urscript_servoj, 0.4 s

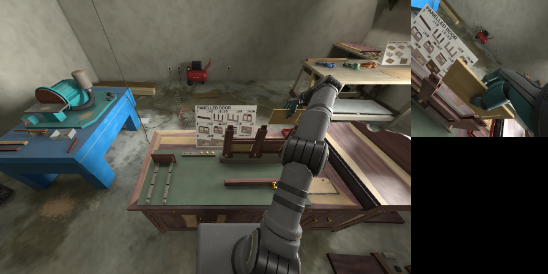R joints 22 44 -22 44 39 68 -42, 594 -241 383, -4 3 -100, 100 4 -4, 11, tips 14 28 104, 19 52 104, 3 52 103. Torso joints 581. Base. Head 0 45. Camera 21 158 806, 71 0 -71, 0 -100 0
servoj([0.3777, 0.7634, -0.3796, 0.7685, 0.6755, 1.1906, -0.7307])
rq_move(220)
set_thumb([0.014, 0.028, 0.104])
set_index([0.019, 0.052, 0.104])
set_middle([0.003, 0.052, 0.103])
set_torso([0.581])
set_base([0.000, 0.000, 0.0000])
set_head([0.0009, 0.7860])

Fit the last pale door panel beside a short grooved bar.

servoj([0.3623, 0.7392, -0.3673, 0.8911, 0.6813, 1.1046, -0.7817])
rq_move(255)
set_thumb([0.015, 0.043, 0.099])
set_index([0.019, 0.045, 0.101])
set_middle([0.003, 0.046, 0.100])
set_base([0.000, 0.000, 0.0001])
